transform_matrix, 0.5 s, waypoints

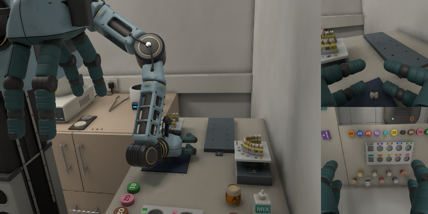R 341 -360 374, 0 0 -100, 0 100 0, 112, tips 19 -66 131, 19 66 131, -19 66 131, -19 -66 131. L 397 183 46, 40 89 -21, 91 -41 0, 23, tips 19 19 109, 19 -19 110, -19 -19 109, -19 20 109. Base. Camera 541 -655 489, -24 90 -36, 97 23 -8
right matrix: -1.000 0.001 -0.001 0.341 0.001 1.000 0.003 -0.360 0.001 0.003 -1.000 0.374; gripper: 0.112; thumb: 0.019 -0.066 0.131; index: 0.019 0.066 0.131; middle: -0.019 0.066 0.131; ring: -0.019 -0.066 0.131
left matrix: 0.091 0.910 0.404 0.397 0.192 -0.414 0.890 0.183 0.977 -0.004 -0.213 0.046; gripper: 0.023; thumb: 0.019 0.019 0.109; index: 0.019 -0.019 0.110; middle: -0.019 -0.019 0.109; ring: -0.019 0.020 0.109
base: 0.000 0.000 0.000

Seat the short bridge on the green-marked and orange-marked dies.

right matrix: -1.000 0.001 -0.001 0.341 0.001 1.000 0.001 -0.359 0.001 0.001 -1.000 0.375
left matrix: 0.086 0.971 0.223 0.394 0.342 -0.239 0.909 0.186 0.936 -0.002 -0.353 0.043; gripper: 0.017; thumb: 0.019 0.017 0.110; index: 0.019 -0.015 0.108; middle: -0.019 -0.017 0.110; ring: -0.019 0.017 0.110
